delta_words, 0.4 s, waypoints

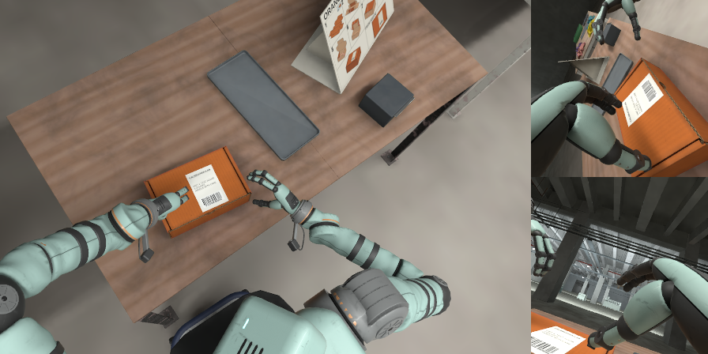R 89 1010 335, -85 43 30, -23 -82 53, 69, tips 13 -2 105, 17 80 105, 3 80 105. L -115 1000 283, -9 97 24, -79 8 -61, 70, tips 13 2 105, 18 -81 105, 3 -80 105. Base. Camera 1179, 11 93 34, 99 -12 0

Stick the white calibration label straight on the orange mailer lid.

R right 1t500500500i500500500m500500500 L left 47 up 26 near 29 tipright 1 open 1t500500500i500500500m500500500 B500500500
